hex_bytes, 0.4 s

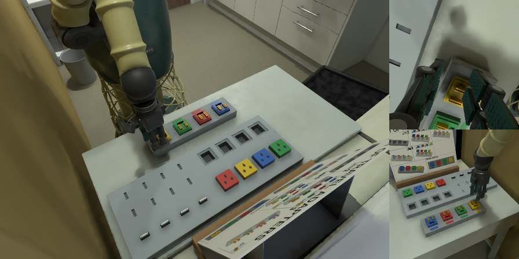R -151 615 471, 0 100 1, -63 -1 78, 37. Camera 705, -3 77 63, 100 4 0

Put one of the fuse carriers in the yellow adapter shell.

9265807E18257C73C4AAA
